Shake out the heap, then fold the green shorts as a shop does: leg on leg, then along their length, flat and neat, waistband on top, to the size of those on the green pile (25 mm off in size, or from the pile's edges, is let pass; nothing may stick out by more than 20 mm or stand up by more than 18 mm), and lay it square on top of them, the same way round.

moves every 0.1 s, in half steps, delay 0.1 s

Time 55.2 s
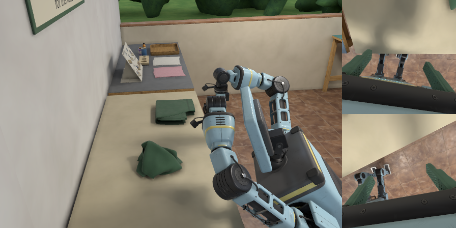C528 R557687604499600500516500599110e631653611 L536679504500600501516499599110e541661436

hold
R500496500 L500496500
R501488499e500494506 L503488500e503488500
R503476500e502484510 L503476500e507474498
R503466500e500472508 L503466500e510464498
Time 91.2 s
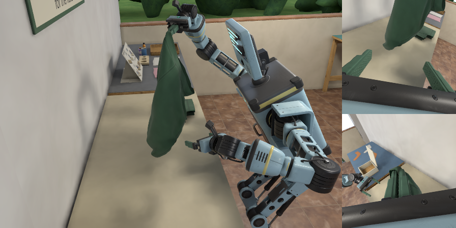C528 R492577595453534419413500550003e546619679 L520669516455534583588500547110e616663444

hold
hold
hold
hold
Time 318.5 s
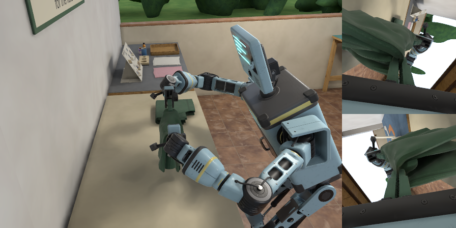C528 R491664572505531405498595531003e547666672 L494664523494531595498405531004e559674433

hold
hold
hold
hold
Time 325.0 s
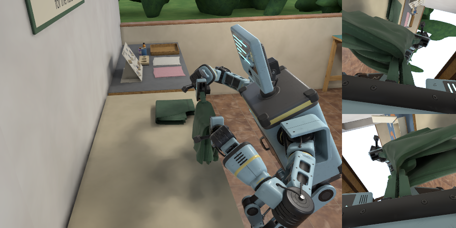C528 R533657576506527404499596527003e570663691 L535657524494528596499404528004e584670416

hold
hold
hold
hold
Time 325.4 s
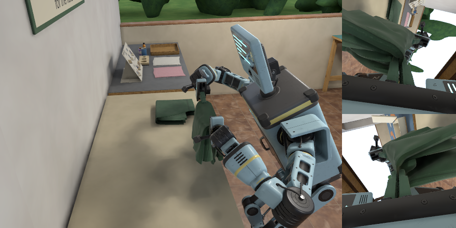C528 R533657576506527404499596527003e570663691 L535657524494528596499404528004e584670416

hold
hold
hold
hold
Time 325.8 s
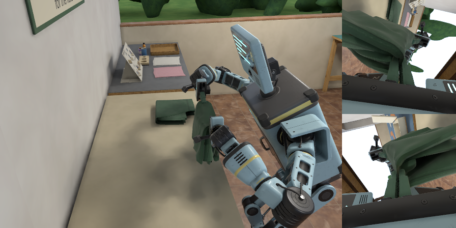C528 R533657576506527404499596527003e570663691 L535657524494528596499404528004e584670416

hold
hold
hold
hold
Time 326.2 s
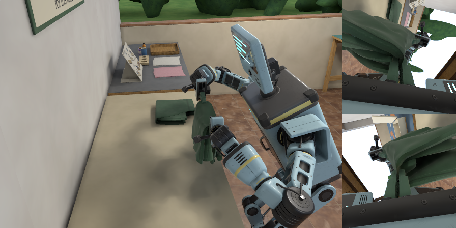C528 R533657576506527404499596527003e570663691 L535657524494528596499404528004e584670416

hold
hold
hold
hold
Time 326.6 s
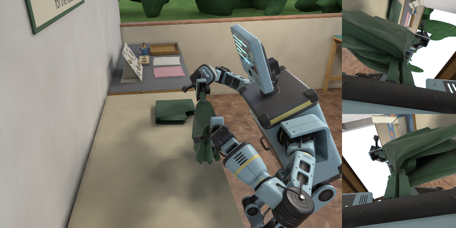C528 R533657576506527404499596527003e570663691 L535657524494528596499404528004e584670416

hold
hold
hold
hold
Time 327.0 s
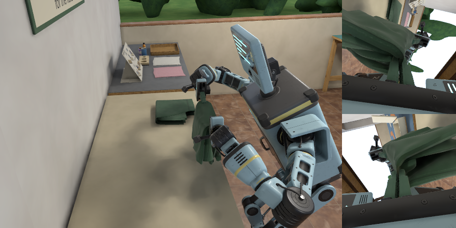C528 R533657576506527404499596527003e570663691 L535657524494528596499404528004e584670416

hold
hold
B500498500
B500496500
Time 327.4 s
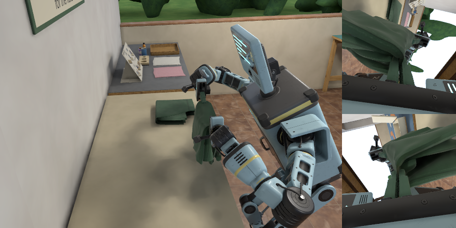C528 R533657576506527404499596527003e570663691 L535657524494528596499404528004e584670416

B500494500
B500493500
B500491500
B499488500
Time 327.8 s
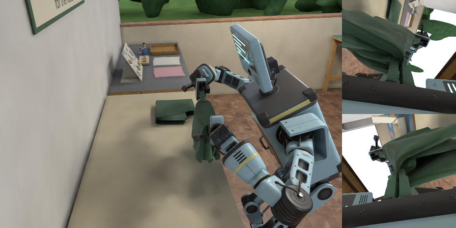C528 R532657579506527404499596527003e570663693 L535657527494528596499404528004e584670418

B499486500
B500485500
B500483500
B500481500
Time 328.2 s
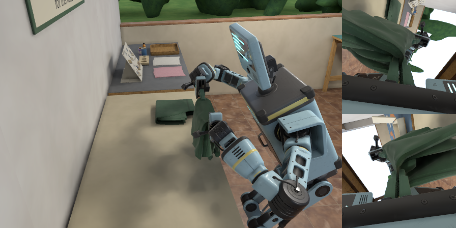C528 R532657585506527404499596527003e570663699 L535657534494528596499404528004e583670424

B499479500
B499478500
B499476500
B500475499
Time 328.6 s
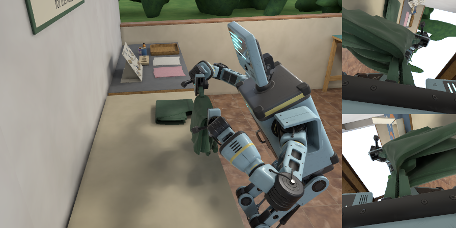C528 R532657594506527404499596527003e570663708 L535657543494528596499404528004e583670433

B500473499
B499471500
B499470500
B499469500
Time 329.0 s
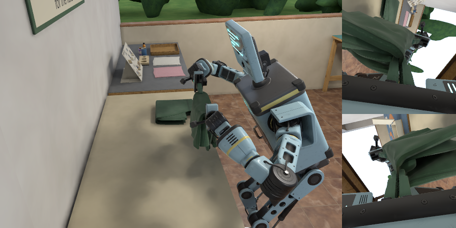C528 R531657607506527404499596527003e569663720 L534657555494528596499404528004e583670445

B499468500
B499467500
B500465500
B500464500
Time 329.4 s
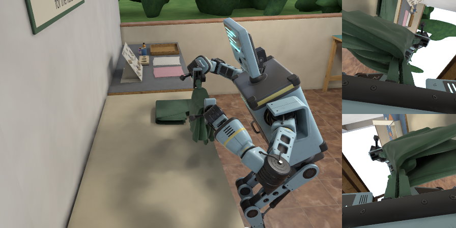C528 R531657621506527404499596527003e569663734 L534657570494528596499404528004e582670460

B499463500
B499463500
B499463500
B499461500
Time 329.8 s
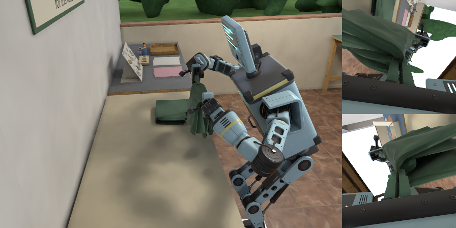C528 R530657638506527404499596527003e568663750 L533657586494528596499404528004e581670476

B499461499
B499460499
B499461500
B499460500
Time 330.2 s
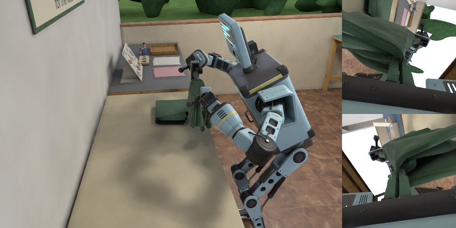C528 R530657655505527404499596527003e568663768 L532657604495528596499404528004e581670493

B499460500
B499460500
B499460500
B499460500
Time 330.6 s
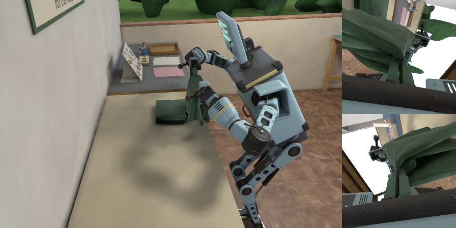C528 R529657673505527404499596527003e567663785 L532657622494528596499404528004e580670511

B499461500
B499461500
B499461499
B499462499
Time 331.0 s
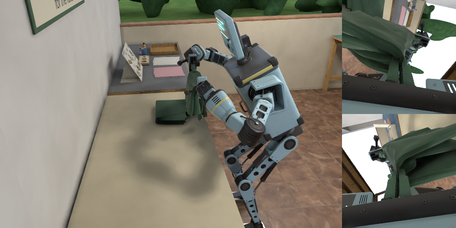C528 R529657690505527404499596527003e567663803 L531657639495528596499404528004e579670528

B499463500
B499464500
B499465500
B500465500
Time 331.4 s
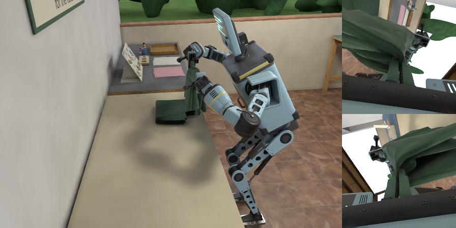C528 R528657707505527404499596527003e566663820 L531657655495528596499404528004e579670545

B500467500
B499468500
B499469500
B499470500
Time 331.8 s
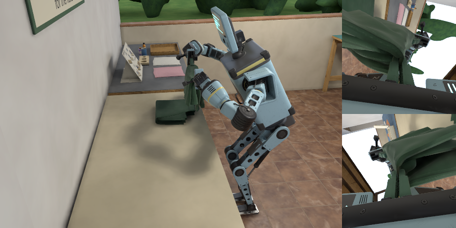C528 R528657722505527404499596527003e566663835 L530657670495528596499404528004e578670560

B499472500
B499474500
B500475500
B500476500
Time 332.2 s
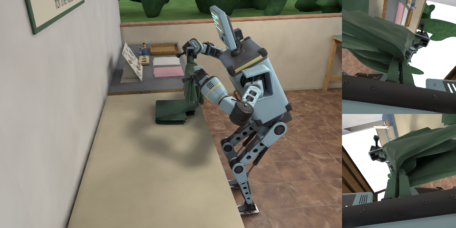C528 R527657734505527404499596527003e566663847 L530657683495528596499404528004e578670573

B500477500
B499479499
B499482499
B499484500
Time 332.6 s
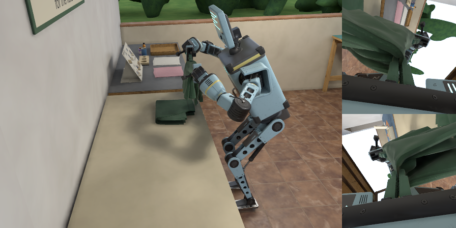C528 R527657744505527404499596527003e565663857 L529657693495528596499404528004e577670583

B500485500
B500487500
B500489500
B500490500
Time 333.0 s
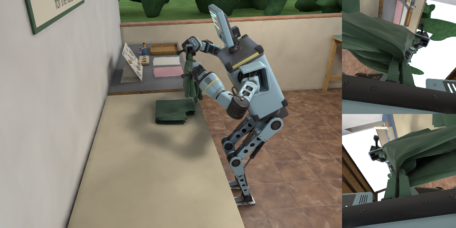C528 R527657750505527404499596527003e565663864 L529657699495528596499404528004e577670590

B500492500
B500495500
B500497500
hold
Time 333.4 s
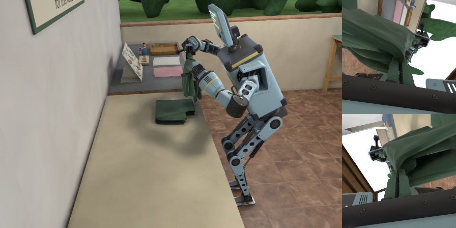C528 R527657753505527404499596527003e565663868 L529657702495528596499404528004e577670593

hold
hold
R500500500 L500500500
hold
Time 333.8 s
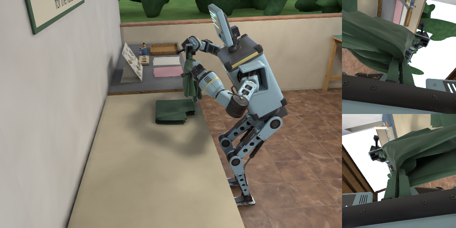C528 R527657753505527404499596527003e565663868 L529657702495528596499404528004e577670593

hold
hold
hold
hold
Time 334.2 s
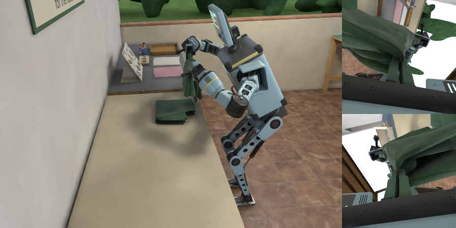C528 R527657753505527404499596527003e565663868 L529657702495528596499404528004e577670593

hold
hold
hold
hold
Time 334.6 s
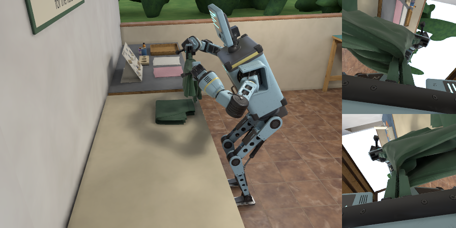C528 R527657753505527404499596527003e565663868 L529657702495528596499404528004e577670593

hold
hold
hold
hold
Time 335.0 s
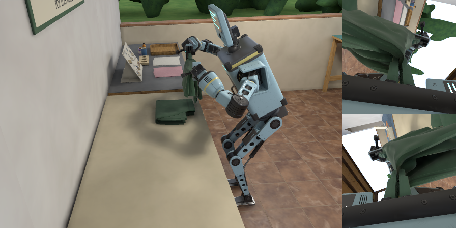C528 R527657753505527404499596527003e565663868 L529657702495528596499404528004e577670593

hold
R513514493500500497500 L514514491500500497500
R525532485501500496500 L526532484
R531538482501500496500 L532536481500498497500
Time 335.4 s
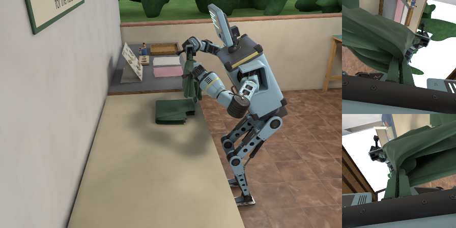C528 R528659752505527404500596527003e565663868 L531659701495528596498404528004e578670593

R531538482501502496500 L533536482500498494500
R531536482501502496500 L532536483500498494500
R528536485501500496500 L528536485498498496500
R515536490503500494500 L517536488498500493500
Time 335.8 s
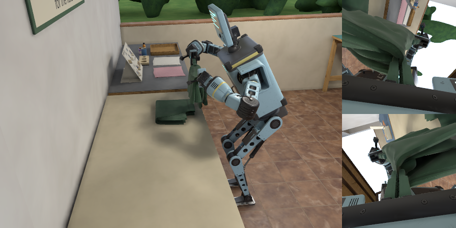C528 R535667748505529404503596529003e566665869 L538667697494529596494404528004e589671589

R503534497501502493500 L503534494500498492500
R497534500500504492500 L496534499501498490500
R496532502501504490500 L496534502501498490500
R489530500501502490500 L489530500500496492500
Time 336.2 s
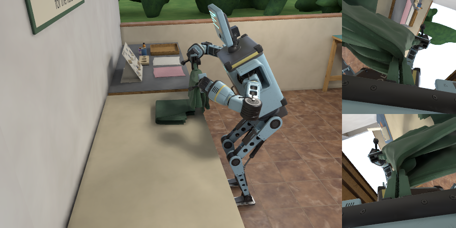C528 R536675747505529404509595529003e566668869 L539675696495529596487405528004e593672588

R480528501500502489500 L480528498500496492500
R476528499500504489500 L477528498501496490500
R476528499500504489500e490502493 L477528498501496487500
R473526499501504487500e489500495 L473524497501496487500
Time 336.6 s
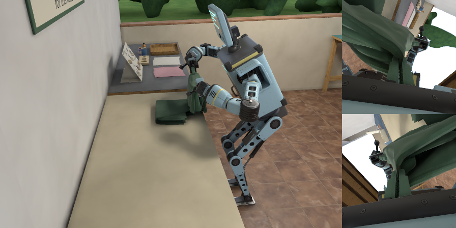C528 R531682747506529404517594529003e565671868 L534682696495529596479406527004e592674589

R469522498502504486500e484508491 L469522498501496487500
R466522498501506484500 L466522498501494484500
R465522500501506484500 L465522497501494484500
R465520500501504484500 L465522497501496484500
